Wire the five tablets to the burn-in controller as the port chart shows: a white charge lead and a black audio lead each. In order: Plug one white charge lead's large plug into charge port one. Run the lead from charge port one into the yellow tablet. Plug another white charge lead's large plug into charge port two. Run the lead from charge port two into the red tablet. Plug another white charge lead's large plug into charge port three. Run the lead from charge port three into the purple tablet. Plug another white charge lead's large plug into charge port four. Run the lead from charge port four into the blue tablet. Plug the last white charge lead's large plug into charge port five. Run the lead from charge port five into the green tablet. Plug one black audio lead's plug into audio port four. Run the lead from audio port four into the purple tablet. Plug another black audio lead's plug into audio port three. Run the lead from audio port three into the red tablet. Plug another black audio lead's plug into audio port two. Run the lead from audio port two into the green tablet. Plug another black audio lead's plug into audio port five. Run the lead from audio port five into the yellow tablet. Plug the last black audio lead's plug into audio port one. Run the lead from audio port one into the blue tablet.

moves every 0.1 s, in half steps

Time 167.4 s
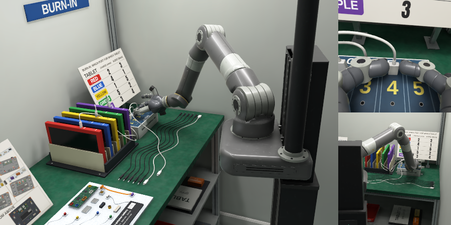C525 R445689684415533542543497590014t500480659i530594677m500517661r470594676e536583612

R506490496i500517491m500502499r500518491
R513484494t500501499i500523486m500500499r500520489
R520472490i500521486r500518488e507470487
R528462486i500515489r500514489
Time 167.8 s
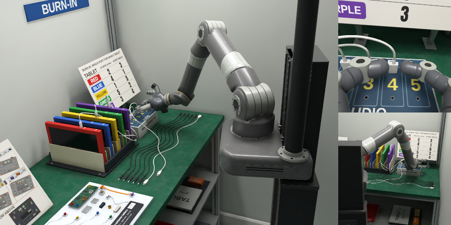C525 R449684682415533542544496590014t500480658i530617663m500517660r470615665e537579611

R529456483497502497500i500509493r500511492
R531454477493508495500i500505496
R534444459488514492500i500502498r500504497
R539438437481518487500
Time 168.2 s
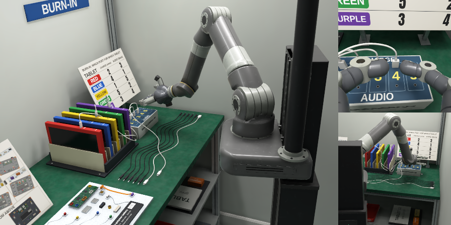C525 R457673675421540546551501586014t500480658i530624658m500517660r470624657e540564602

R538442420476524483500i500501499e525394411
R534452410471526479500e524402400
R528464402467526478500
R522474395466528477500
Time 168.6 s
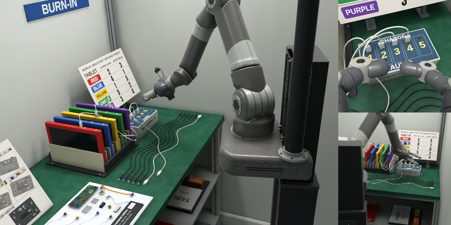C525 R465663655438561550568510573014t500480658i530625657m500517660r470624657e544542580

R518484394464530477500
R517492396464530477500
R514500405466526477500
R509504414469524481500
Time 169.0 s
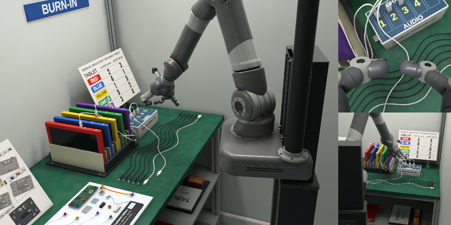C525 R469662633459581542584515553014t500480658i530625657m500517660r470624657e541532559

R507506420470524483500
R506512415468524482500
R506518409464528481500
R506522405464530481500
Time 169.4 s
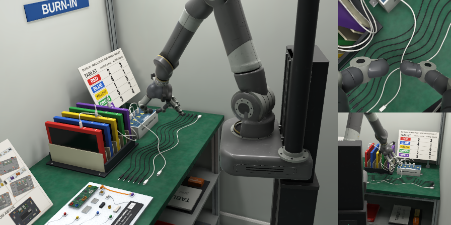C525 R471666613477593527594515531014t500480658i530625657m500517660r470624657e537529548

R505528402464532483500
R506536403461534484500
R506542403463534485500e473512516
R504548404464536487500
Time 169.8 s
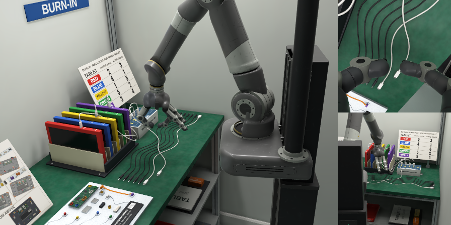C525 R473674591491599505600508502014t500480658i530625657m500517660r470624657e533531548

R505554406465538490500
R504562410467538491500
R503570418470538494500
R503570436474534495500
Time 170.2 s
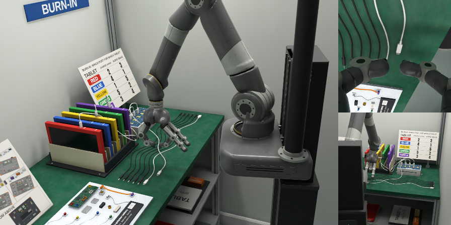C525 R474688572496599484596500471014t500480658i530625657m500517660r470624657e524536553

R503562456480528497500
R500552475487520500500
R500540487491512501500
R501522496496506501500
